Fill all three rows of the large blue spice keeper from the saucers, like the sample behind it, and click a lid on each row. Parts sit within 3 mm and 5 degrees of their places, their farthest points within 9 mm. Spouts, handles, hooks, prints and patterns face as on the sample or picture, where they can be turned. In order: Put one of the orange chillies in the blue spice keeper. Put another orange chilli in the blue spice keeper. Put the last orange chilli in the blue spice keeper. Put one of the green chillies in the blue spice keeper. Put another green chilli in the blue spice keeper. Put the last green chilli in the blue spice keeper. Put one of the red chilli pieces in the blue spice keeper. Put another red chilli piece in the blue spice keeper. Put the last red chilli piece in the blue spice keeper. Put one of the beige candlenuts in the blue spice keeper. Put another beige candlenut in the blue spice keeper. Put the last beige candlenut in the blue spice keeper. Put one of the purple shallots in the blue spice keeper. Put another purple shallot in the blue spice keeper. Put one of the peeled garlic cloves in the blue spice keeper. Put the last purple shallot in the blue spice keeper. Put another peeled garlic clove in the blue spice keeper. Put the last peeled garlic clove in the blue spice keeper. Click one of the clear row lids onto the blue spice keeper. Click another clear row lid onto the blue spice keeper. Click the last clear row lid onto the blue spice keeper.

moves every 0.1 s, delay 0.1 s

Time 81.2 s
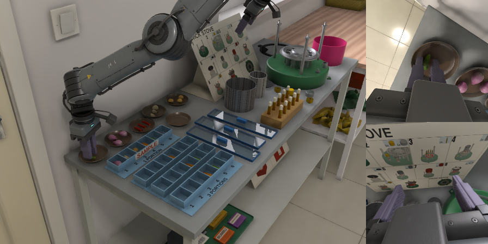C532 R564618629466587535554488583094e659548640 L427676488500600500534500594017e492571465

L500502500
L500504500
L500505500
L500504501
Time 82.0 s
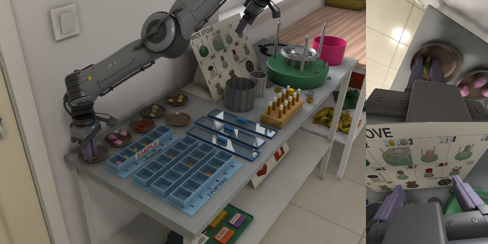C532 R564618629466587535554488583094e659548640 L427678488500600499534501594017e491570467

L500500500
hold
hold
hold
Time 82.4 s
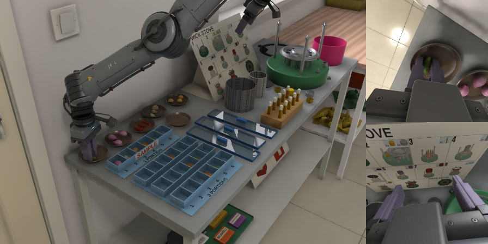C532 R564618629466587535554488583094e659548640 L427678488500600500534500594012e491570467

hold
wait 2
L500496500
L500490500
L500482500
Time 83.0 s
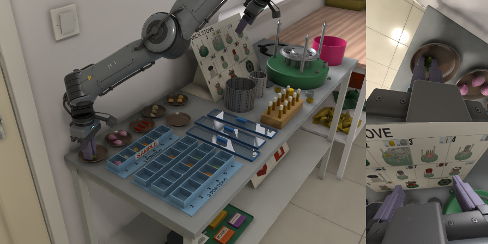C532 R564618629466587535554488583094e659548640 L427676488500600500534500594011e492571466

L502476500
L511477501500501500500
L521481501499502500500
L537490503500503499500
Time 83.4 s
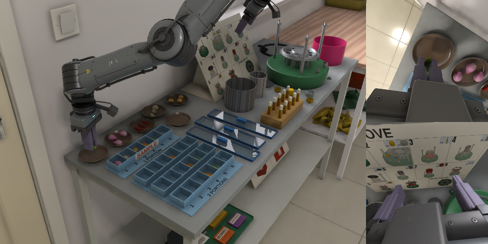C532 R564618629466587535554488583094e659548640 L430667489499600500535500594011e496572460

L551497505500505499500
L564501507500506499500
L570502507500507499500
L573501507500507500500
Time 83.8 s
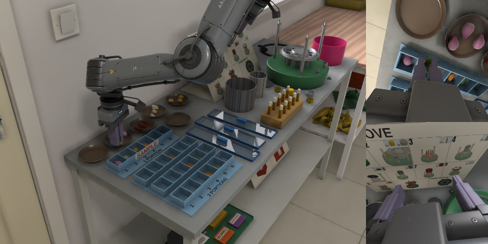C532 R564618629466587535554488583094e659548640 L457665491500600499543501590011e516580446

L573501508500507500500
L570503507500507499500
L564505507501507499500
L552507505501505499500
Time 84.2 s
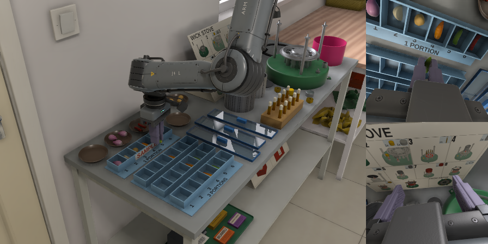C532 R564618629466587535554488583094e659548640 L484666494500600499551501586011e531581438

L539509504500504500500
L522507503
L511505501
hold
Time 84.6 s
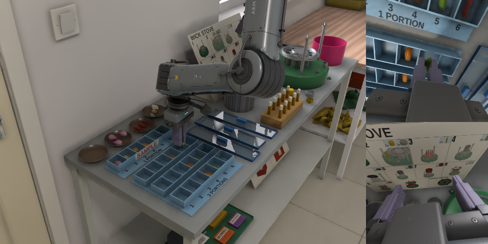C532 R564618629466587535554488583094e659548640 L499669495500600500555501583011e541579432

hold
hold
L500502500
L501505500
L501509500
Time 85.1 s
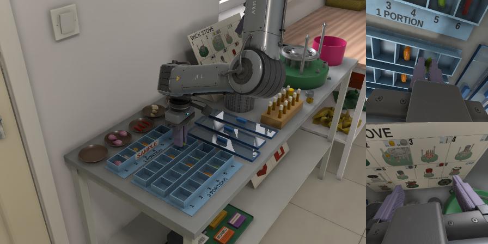C532 R564618629466587535554488583094e659548640 L499670495500600500555500583011e540579432

L501513499
L500515499
L500514500
L500510501
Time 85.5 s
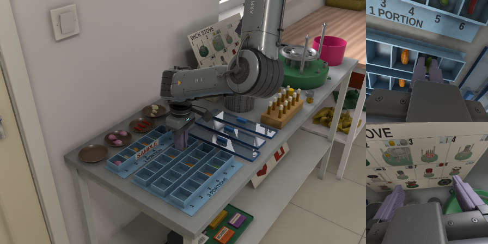C532 R564618629466587535554488583094e659548640 L500676495500600500555500583011e539579432

L500506500500500500503
hold
hold
hold
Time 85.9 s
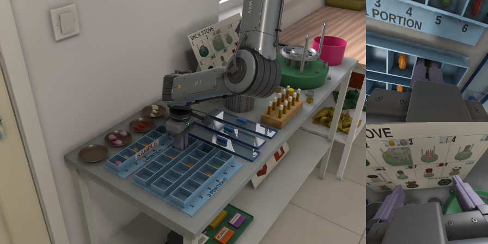C532 R564618629466587535554488583094e659548640 L500678495500600500555500583014e538579432

hold
hold
L500496500
L500492500
L500484500
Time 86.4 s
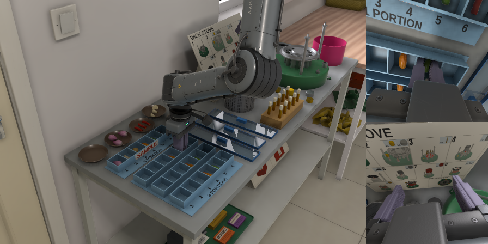C532 R564618629466587535554488583094e659548640 L500677495500600500555500583014e539579432

L500478501
L498476502
L495477505e501505507
L486485516500501499500
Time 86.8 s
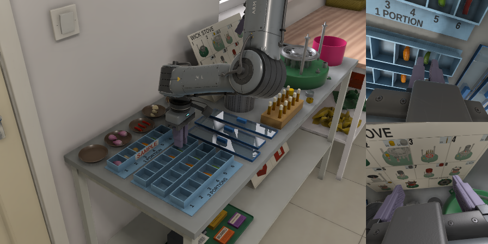C532 R564618629466587535554488583094e659548640 L499669495500600500555500583014e541579432

L475493527500502500500
L464498540500502500500
L457500547500503500500
L453500552500503500500
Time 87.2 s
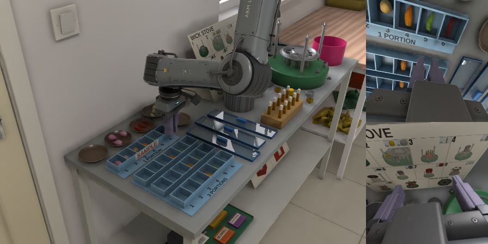C532 R564618629466587535554488583094e659549640 L487665509500600500557500582014e530586451

L455500550500503500500
L460499545500503500500
L467499537500502500500
L478500524
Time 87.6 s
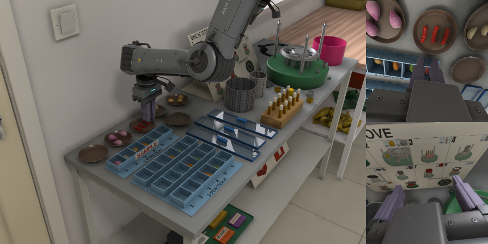C532 R564618629466587535554488583094e659549640 L468665530500600500561500579014e514585471

L489500511
L497500503
hold
hold
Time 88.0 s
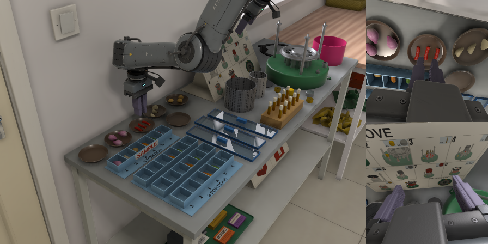C532 R564618629466587535554488583094e659549640 L464665535500600500561500579014e511584474

hold
L501502499500501500500
L501504500
L501510499
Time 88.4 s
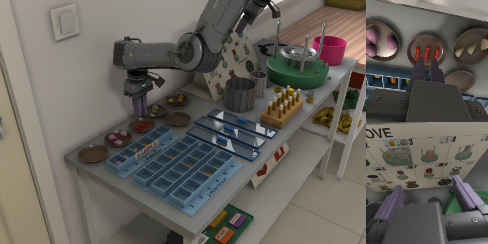C532 R564618629466587535554488583094e659549640 L464665535500600500562500578014e511584474

L501515500
L501518500
L501519500
L500519499
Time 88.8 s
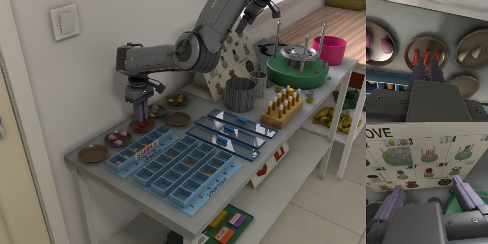C532 R564618629466587535554488583094e659549640 L464673535500600500562500578014e510584474

L500517499
L500511500
L500505500
hold
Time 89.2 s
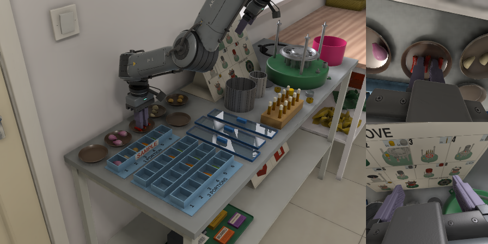C532 R564618629466587535554488583094e659549640 L464678534500600500562500578014e509583475

hold
L500500500500500500495
hold
hold
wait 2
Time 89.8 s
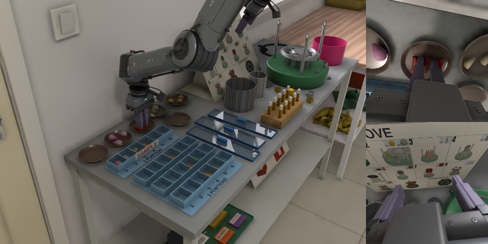C532 R564618629466587535554488583094e659549640 L464678534500600500562500578010e509583475

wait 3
L500497500
L500492500
L500484500
L501478499
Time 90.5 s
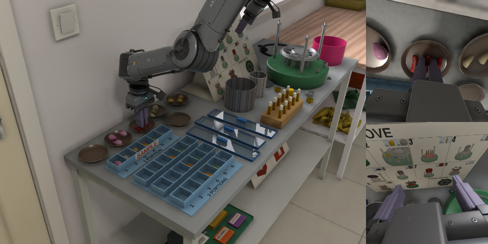C532 R564618629466587535554488583094e659549640 L464676535500600500562500578009e510584474

L506477496
L512480492
L520488485
L529495478
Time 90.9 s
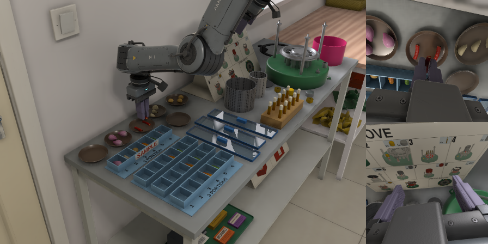C532 R564618629466587535554488583094e659549640 L468666532500600500562500578009e516586469

L540499470
L547501465e534502458
L552501461e535496452
L553501460500499500500
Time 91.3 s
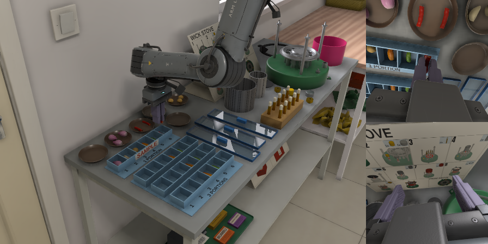C532 R564618629466587535554488584094e659548640 L486666518500600500562500578009e530587452

L554501459
L555500459
L553500461
L551501462
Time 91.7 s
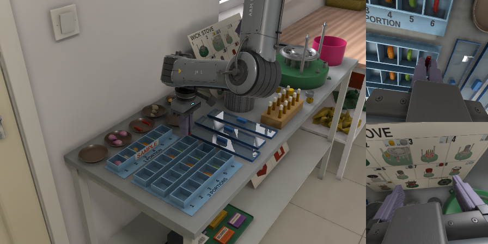C532 R564618629466587535554488584094e659548640 L507666503500600500561500579009e541580433

L546503465
L540505470e496468467
L530507478e493478479
L520508485e496487489
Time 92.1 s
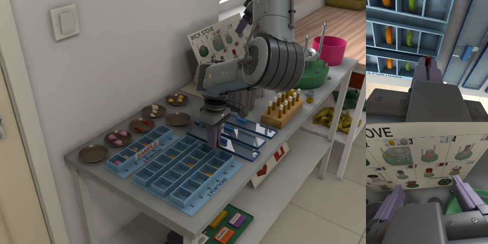C532 R564619629466587535554488584094e659548640 L527667487500600500561500579009e543565414

L511507492e499494495
L505504496e499498499
L501502499
hold
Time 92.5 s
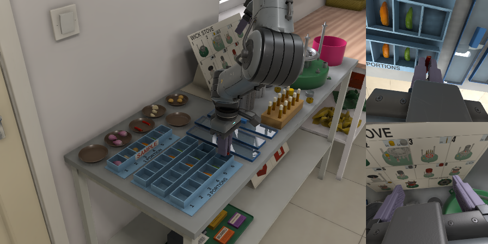C532 R564618629466587535554488583094e659549640 L533670483500600500561500579009e542561411

hold
hold
L499502500
L499504501
L499509501
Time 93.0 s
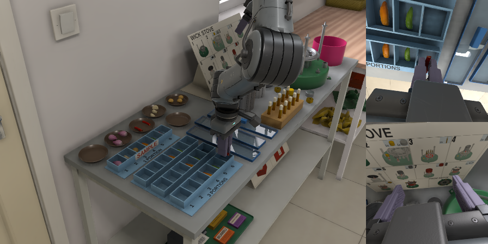C532 R564618629466587535554488583094e659549640 L533670483500600500561500579009e542562412

L500513500
L500515500
L499514500
L500510500
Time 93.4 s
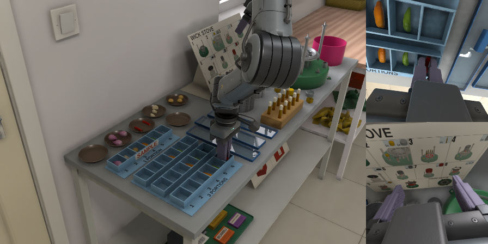C532 R564618629466587535554488583094e659549640 L533676483500600500561500579009e543565414

L500506500500500500503
hold
hold
L500500500
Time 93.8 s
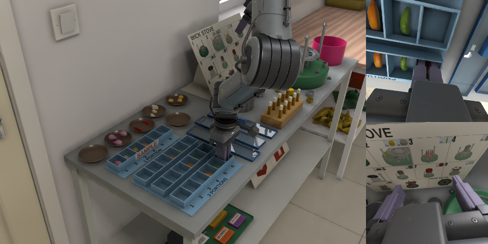C532 R564618629466587535554488583094e659549640 L533678483500600500561500579009e543565415

hold
hold
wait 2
L500497500
L500492500
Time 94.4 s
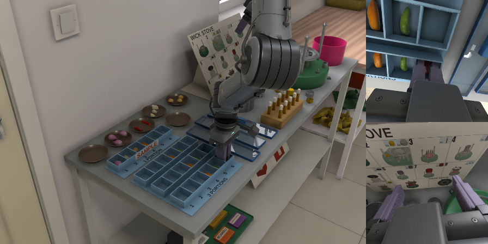C532 R564618629466587535554488583094e659549640 L533678483500600500561500579012e543565415

L500485500
L500479500500500500503
L500476500
L498477501
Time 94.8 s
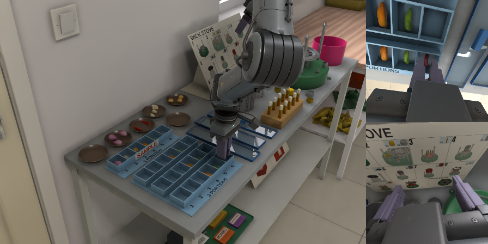C532 R564618629466587535554488583094e659548640 L533671483500600500561500579012e543563412

L494484505
L488492511
L480497519
L471499525
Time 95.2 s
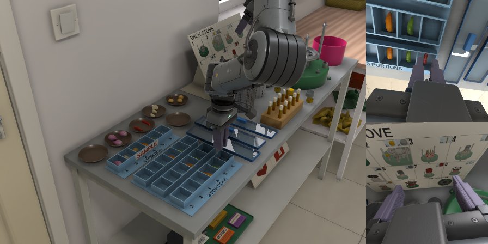C532 R564618629466587535554488583094e659548640 L529665486500600500561500579015e543562412

L461500533500501500500e499536538
L455500539e494540549
L451500543500501500500e489539558
L450500544e481533562
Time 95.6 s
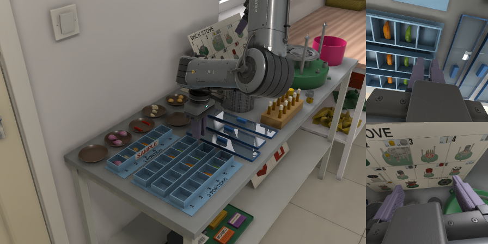C532 R564618629466587535554488583094e659549640 L509665504500600500562500578015e542580433

L449500544499501500500
L449500544500501500500
L450500543500501500500
L452500541500501500500
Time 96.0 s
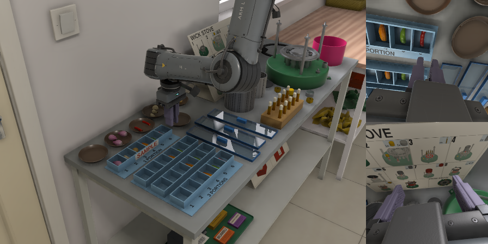C532 R564618629466587535554487583094e659549640 L489665521500600500563500578015e532588453

L457499538500501500500
L463499532
L472500523
L481500516
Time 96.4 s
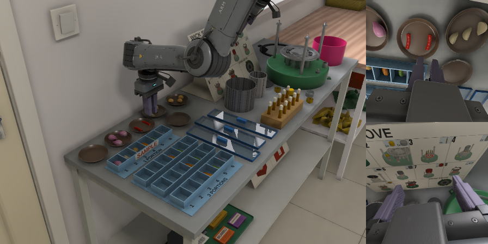C532 R564618629466587535554488583094e659549640 L470665537500600500564500577015e515586474

L490500509
L495500504500501500500
hold
hold
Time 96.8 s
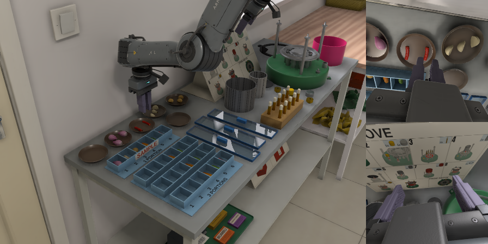C532 R564618629466587535554488583094e659549640 L467665540501600500564500577015e512585477

hold
hold
L500503499
L501506498
L501513497500499501500
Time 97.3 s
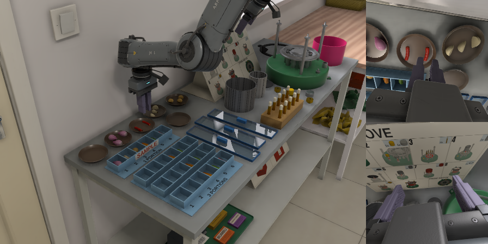C532 R564618629466587535554488583094e659549640 L467666540500600500564500577015e512585477

L502519497
L502522497
L500521499
L499515500
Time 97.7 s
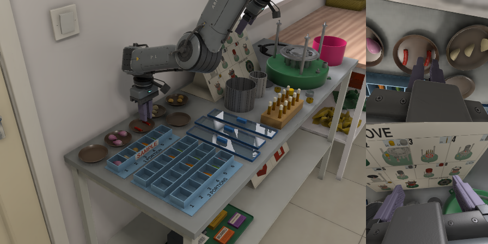C532 R564618629466587535554488583094e659549640 L468675538500600500564500577015e511584476

L500508500
L499503499
L498501498
L498500498
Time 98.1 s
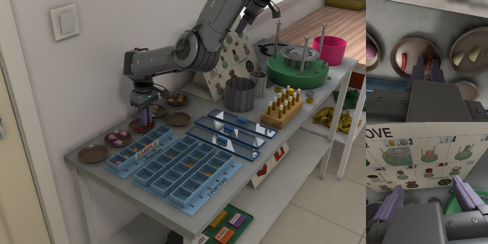C532 R564618629466587535554488583094e659549640 L467677538500600500564500577015e511584476

L499500498
hold
L500500501
hold
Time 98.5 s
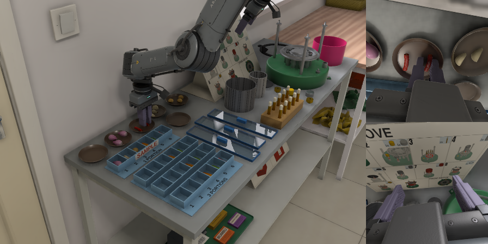C532 R564618629466587535554488583094e659549640 L467677538500600500564500577015e510584475

L501500502
hold
hold
hold
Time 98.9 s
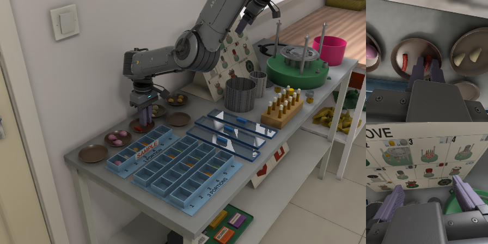C532 R564618629466587535554488583094e659549640 L467677538500600500564500577015e510584476

L500501500
L501502501
L501502501
L500502500
L500502500500500499494
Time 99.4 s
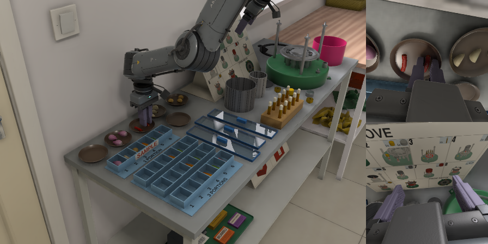C532 R564618629466587535554488583094e659549640 L467678538500600500564500577015e510584476

hold
L500500500500500500500
hold
hold
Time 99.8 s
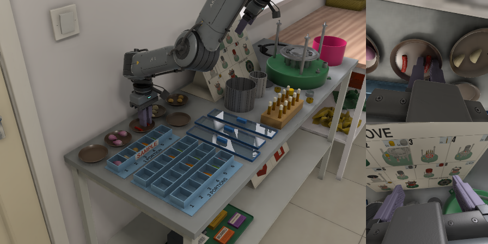C532 R564618629466587535554488583094e659549640 L467678538500600500564500577010e510584476

hold
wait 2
L500497500
L500492500
L501483500
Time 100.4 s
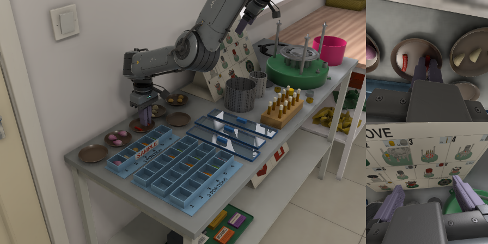C532 R564618629466587535554488583094e659549640 L467677538500600500564500577009e510584476

L501477500500502500500
L503477497500505500500
L505480495500509500500
L509488491500516500500
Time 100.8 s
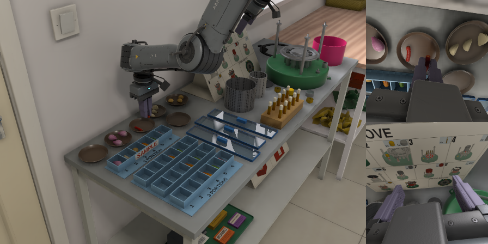C532 R564618629466587535554488583094e659549640 L468668537500600500568500574009e512585474

L513495489500522500500
L518499485500530499500
L521500481500537499500
L525501478500543500500
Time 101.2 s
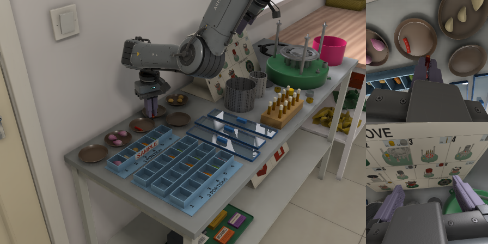C532 R564618629466587535554488583094e659549640 L475666532500600500591500542009e513584468

L528501476500547500500
L530501474500550500500
L530500474500552500500
L530500473500552499500
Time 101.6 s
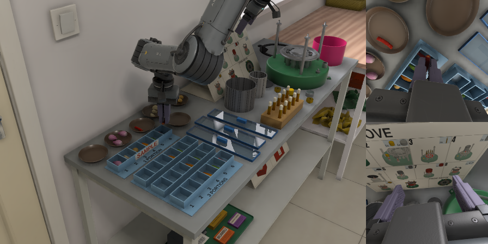C532 R564618629466587535554488584094e659549640 L489666520499600500592501462009e509578449

L531500474500552499500
L530500474500552500500
L530500474500552500500
L530500474500552500500
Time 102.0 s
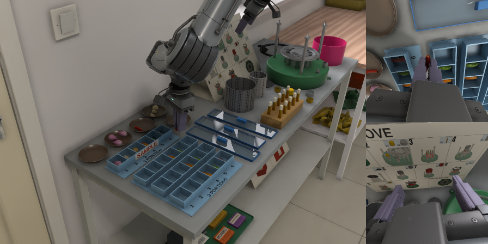C532 R564618629466587535554488584094e659549640 L501666510500600500546500411009e506571439

L529500475500550500500
L526500478500545499500
L523501480500541499500
L519502484500534500500
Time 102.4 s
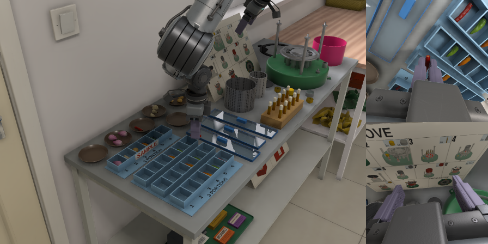C532 R564618629466587535554488584094e659549640 L513666499500600500476500403009e503563431

L516504487501527500500
L511507491501519499500
L507509493500512500500
L503507497500507500500
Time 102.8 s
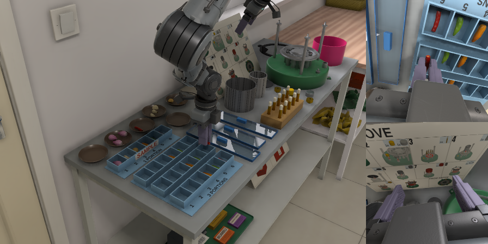C532 R564618629466587535554488583094e659549640 L519668494500600500443500418009e502559427

L502504499500503500500
L500502500500501500500
hold
hold
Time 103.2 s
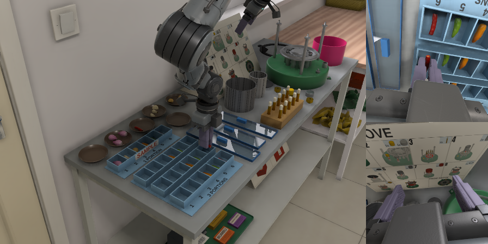C532 R564618629466587535554488583094e659549640 L520670493500600500439500421009e502560428

L500502500
L500504500
L500509500
L500513501
L500515501
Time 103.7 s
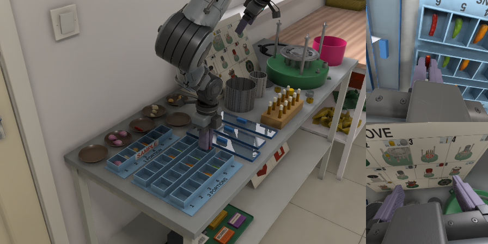C532 R564618629466587535554488583094e659549640 L520673493500600500439500421009e503561429

L500514500500501500500
L500510499
L500506500500500500503
hold
